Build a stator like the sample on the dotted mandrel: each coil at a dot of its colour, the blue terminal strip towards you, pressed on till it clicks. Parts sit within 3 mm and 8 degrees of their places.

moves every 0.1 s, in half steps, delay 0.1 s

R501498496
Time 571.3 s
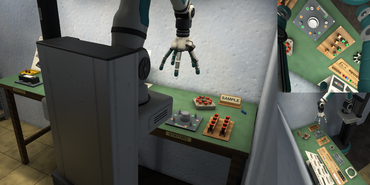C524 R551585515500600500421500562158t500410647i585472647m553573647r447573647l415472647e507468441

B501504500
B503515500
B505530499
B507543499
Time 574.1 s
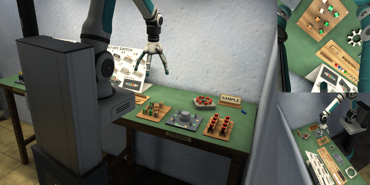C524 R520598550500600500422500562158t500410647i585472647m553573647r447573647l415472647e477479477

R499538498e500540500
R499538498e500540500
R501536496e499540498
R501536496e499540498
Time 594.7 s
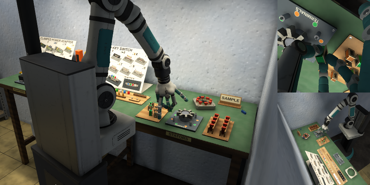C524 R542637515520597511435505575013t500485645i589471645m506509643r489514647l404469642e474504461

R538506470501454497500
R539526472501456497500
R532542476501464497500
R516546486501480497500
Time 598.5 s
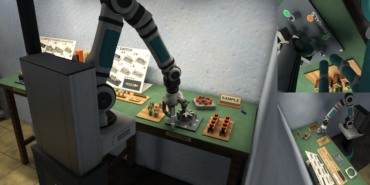C524 R547646512515597518413504549025t500479647i610464632m512516646r488517647l392465633e483507465

R510494509l494498494
R508494506i504499496l496499496
R503496503
hold
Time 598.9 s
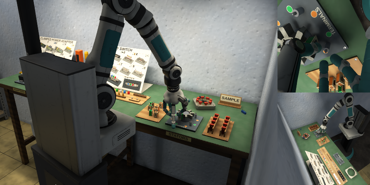C524 R548645514514597518413504549025t500480646i610464632m512517647r488517647l391465633e484507466

Rt500498501
Ri502499497
R500494500
R496484495t500497501
R492476496t500496501i502499498m501501500r499500500
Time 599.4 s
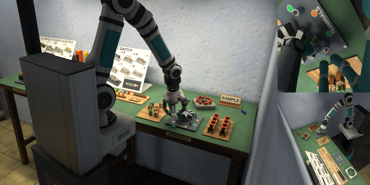C524 R548644514514597518413504549026t500479647i609465633m512517647r488517647l392465633e484507466

R489474504500498500500t500499500i502499498
R482480521498494501500
R470492547496488501500i504499496
R456504568494482502500
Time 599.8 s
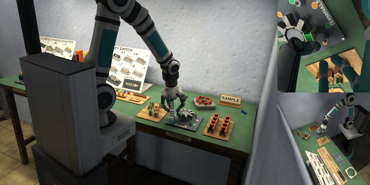C524 R545640517514597518411504546028t500477647i608465633m513518647r487517647l392465633e479505464

R447510580494480502500
R447512584494480502500
R448512582497480503500
R455510571497482503500
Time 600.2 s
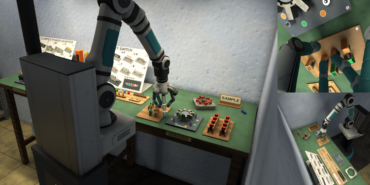C524 R534642534510598514406505533028t500478647i609465633m513518647r487517647l392465633e480507471

R465508552498486501500
R478504533498492501500
R489500512501496502500
hold
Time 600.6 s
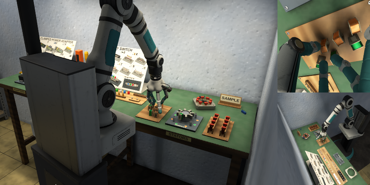C524 R527644545508599513403505524028t500478647i609465633m513518647r487517647l392465633e481509478

hold
hold
R502514499
R502530499500502500500
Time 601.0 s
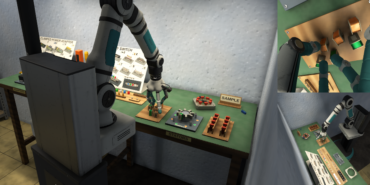C524 R527645545508599513403505524028t500478647i609465633m513518647r487517647l392465633e482510479

R501534497
R501528497
R501516497
hold
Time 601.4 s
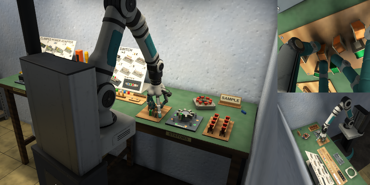C524 R528651545508599513403505525028t500478647i609465633m513518647r487517647l392465633e484512483

hold
Rt500502500i504498496m499499500r502498500
Rt500506500m497496500r504495500
hold
Rt500506500m497496500r504495500
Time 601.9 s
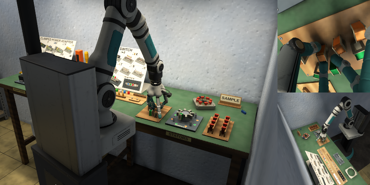C524 R527651545508599513403505525025t500480647i609464632m512517647r488516647l392465633e484512483

Rt500501499m497496500r501499499
Rt500506497i502500498m498497498r504495497
Rt500511493i499501501m496494495r506490493l499499499
Rt500513493i496502504m495493494r507489493l502500502
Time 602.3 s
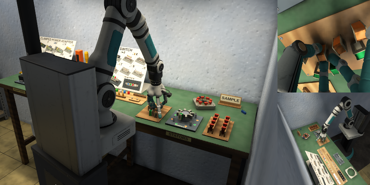C524 R528651545508599513403505525018t500482647i610464632m509513647r490514648l392465633e484512483

Rt500510495i494502505m496496497r506490494l505501504
Ri494502504m497498498l505502504
Ri495501504l505502504
Ri496501503l504502503
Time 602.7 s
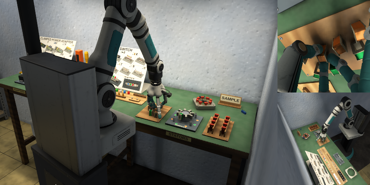C524 R528651545508599513403505525016t500484646i604467637m509511645r490514647l396466637e484512483

Ri494502504r506489494l503501502
R499494498i497501502m496499499
R501474496i499500500l502501502
R504454492502504499500i499500501l503501502
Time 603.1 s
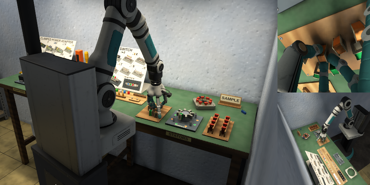C524 R527651545508599513403505525016t500484646i598468641m509511645r490514647l400468640e484512482

R514444478504524499500
R527446461504546499500i497501502r507489493l500499500
R543462442505568496500i501500499r508488492l497499498
R554478430507584495500t500511494m496497498r508487492
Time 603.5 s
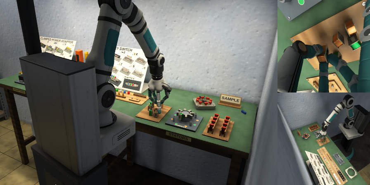C524 R530641541511598514409505541016t500484646i598468642m508512645r490514648l405469643e479508474

R559486426506592494500t500512493m495496497r509486491
R556492430504588494500t500513492r509485490
R544514444502570495500
R531534462501548496500
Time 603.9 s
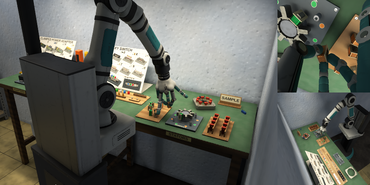C524 R544637525523597506458504591015t500485646i595469643m508512645r490514647l402468642e479506468

R516544480499524496500
R506542492499508498500t500510495m496498498r508486491
R499526498t500509496m497499499r508487492
Rt500508496m497500499
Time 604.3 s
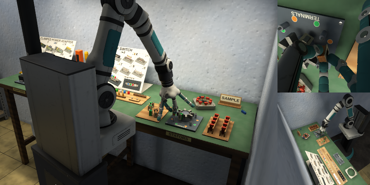C524 R547646521525597502473505596015t500485646i595469643m508512645r490514647l402468642e484508472

hold
hold
R506498498498502501500
R512498498497504503500
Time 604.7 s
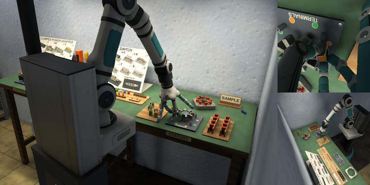C524 R547647521525597502473505596016t500484646i595469643m508512645r489514647l402468642e484509473

R512496498499502504500
R509496497
R509496497501500504500
R511498496500500506500
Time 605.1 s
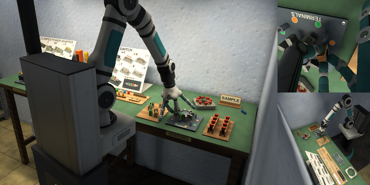C524 R549646521523597501474505596016t500484646i595469643m508512645r489514647l402468642e486509474

R509498497
hold
Rt499509495r509486491
R501498497502500499500t499511494m496499498r509485490
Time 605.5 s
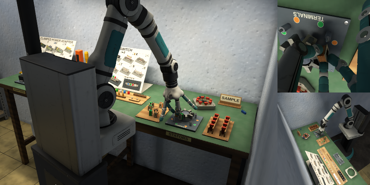C524 R551646521520598501474504596016t500484646i595469643m508512645r490514647l402468642e487510474

Rt499512493m495498497r510484489
Rt499512493m495497498
Rt499509495i504499497m496498498r508488492
Rt500503499i501500499m499499500r503496498l499500500
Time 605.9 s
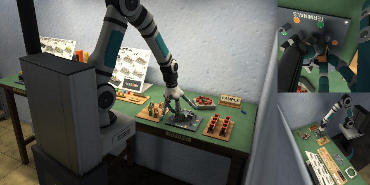C524 R551646521520598501474504597015t500485646i595469643m508512645r490514647l402468642e487510474

Rt500499500i501500500m500501500r500501500
Rm501501500
Rt500499500m501501500r500500499
Rt500498500m501501500r500500499l501500501
